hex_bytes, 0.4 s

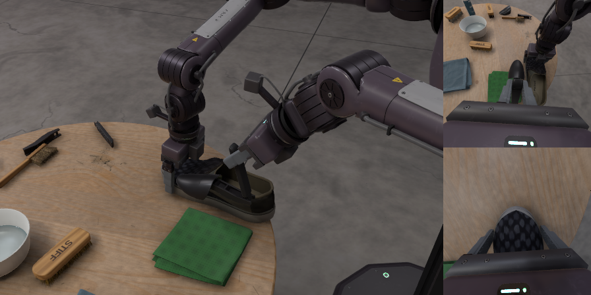R -106 699 792, -10 99 5, 48 0 88, 99. L 15 499 609, -59 73 34, 50 0 86, 20. Camera 721, -1 62 79, 100 2 0

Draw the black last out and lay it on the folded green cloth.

8008008008008008002585B95DCA277F88FF801FFF
